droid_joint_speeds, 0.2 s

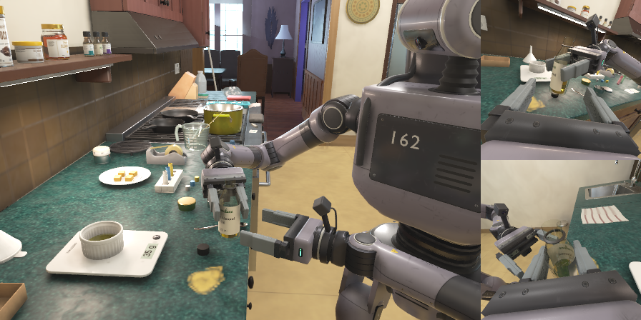R joints -4 54 9 116 -68 55 -55, 427 -258 128, 48 83 -28, 87 -49 1, 48. L joints 55 8 -88 96 -33 -18 -92, 396 -210 102, 35 -94 -1, -94 -35 1, 94. Torso joints 420. Camera 858 239 468, -64 -70 -33, -74 67 2

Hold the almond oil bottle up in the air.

[0.00, 0.00, 0.00, 0.00, 0.00, 0.00, 0.00, 0.58, -0.01, -0.06, 0.01, -0.08, -0.02, 0.02, 0.00, 0.00, 0.000]
